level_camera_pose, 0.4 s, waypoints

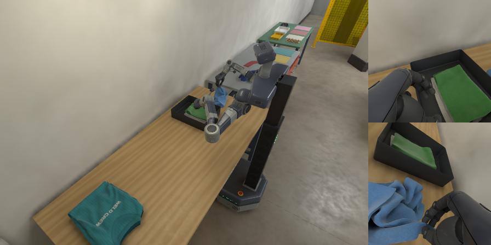R 355 1048 1833, -3 100 -1, -85 -3 -53, 2, tips 16 41 122, 23 57 125, 6 57 124, -10 43 56, -22 42 51. L 137 966 1352, 29 87 41, 82 0 -57, 36, tips 15 -21 124, 24 -72 125, 6 -72 125, -10 -40 66, -22 -39 60. Base. Camera 1987, 0 64 77, 100 0 0
R589762708497600499415497447002t500500500i500500500m500500500r500500500l500500500 L534742588529587541582500443036t500500500i500500500m500500500r500500500l500500500 B500500500

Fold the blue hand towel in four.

R586747697494600498408494461000t501513495i499491497m499494497 L534742588529587541583500444036t500499500r500499499
